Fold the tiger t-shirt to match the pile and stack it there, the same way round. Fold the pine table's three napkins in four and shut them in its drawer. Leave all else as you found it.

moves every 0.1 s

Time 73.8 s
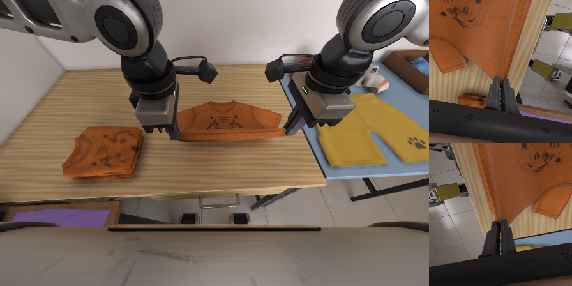C557 R546568304500600500494500600005e614506281 L478568302500600500505500400004e408502297 E500558

R498469499 L497469500
R498469499 L497468500
R498468499e497485495 L497468500e496486490
R497468499e496484495 L498469500e497486491
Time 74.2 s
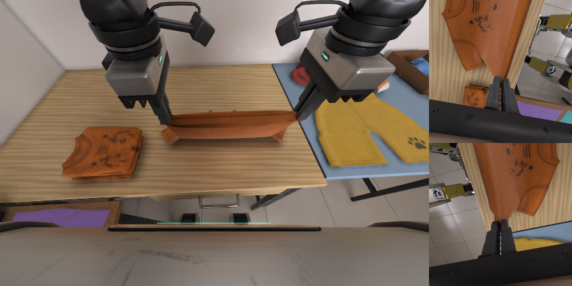C557 R545554304500600500494500600005e613500279 L477554302500600500505500400004e406496293 E500558

R497469499 L498469500e498488492
R498470499 L497470500e498489492
R498471499 L497471500e499489492
R498472498 L498472500
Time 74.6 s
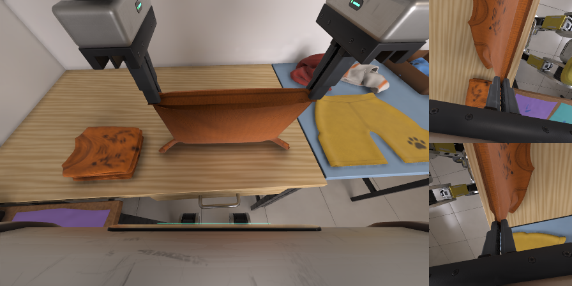C557 R544541303500600500494500600005e611494277 L476541302500600500505500400004e405491290 E500558

R498475498 L498474500
R498477498 L499477500
R499478497 L499479499
R499479495500501500500 L499479496500501500500
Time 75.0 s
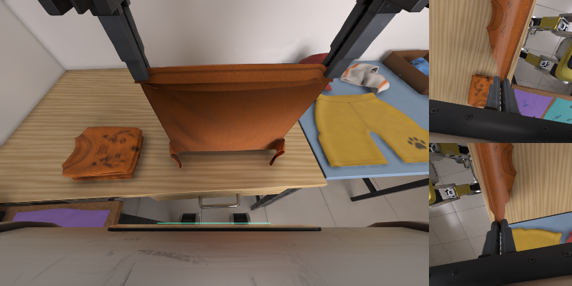C557 R544531302500600500495500600005e610491277 L476531301500600500505500400004e406488288 E500558

R499479492 L498479493
R499479490500501500500e497489493 L498479491500501500500e500490492
R499480488 L499480489e500490491
R499480486500501500500 L499480487500501500500e501491492
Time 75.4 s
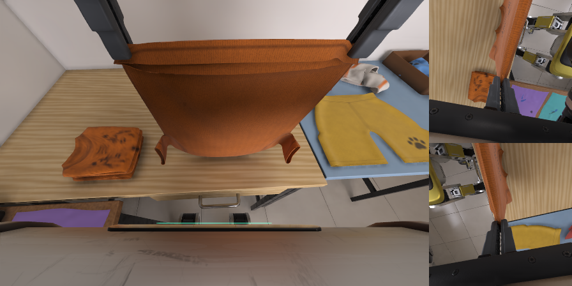C557 R543521297500600500496500600005e609486274 L475522297500600500504500400004e406484284 E500558

R499481485 L499481486e501492493
R499482485500501500500 L499482485e501492493
R499484485 L499484485499501500500e501492493
R499485486500501500500 L499485486
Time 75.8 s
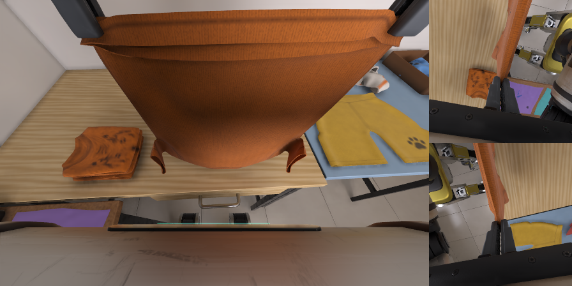C557 R543514291500600501497499600005e608483271 L474514291500600500502500400004e406481281 E500558

R499488488 L499488488500501500500
R499490489499501500500 L500490490500501500500
R500493492 L500493493500501500500
R500496495500501500500 L500496495500501500500
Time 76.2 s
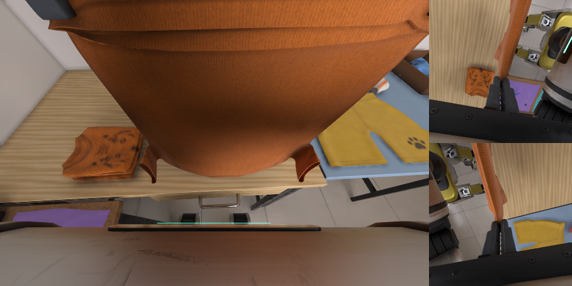C557 R542510287500600500499500600005e607481269 L474510287500600500501500400004e406479279 E500558

R500498498
hold
hold
hold
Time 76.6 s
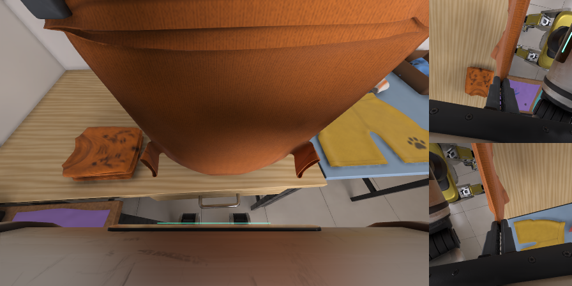C557 R542510286500600500499500600005e607481268 L474510286500600500501500400004e406478279 E500558

L500499500
hold
L500500500
hold
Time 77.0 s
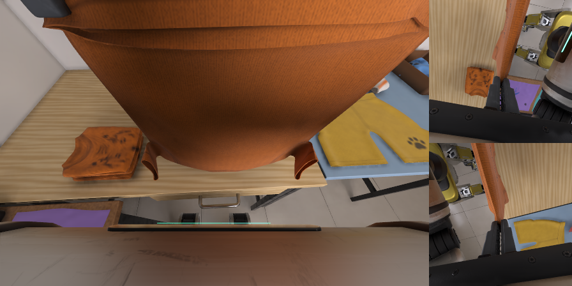C557 R542510286500600500499500600005e607481269 L474510286500600500501500400004e406478279 E500558

hold
hold
hold
hold
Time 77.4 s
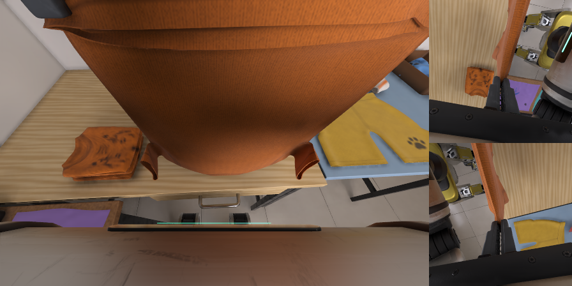C557 R542510286500600500499500600005e607481269 L474510286500600500501500400004e406478279 E500558

hold
hold
hold
hold
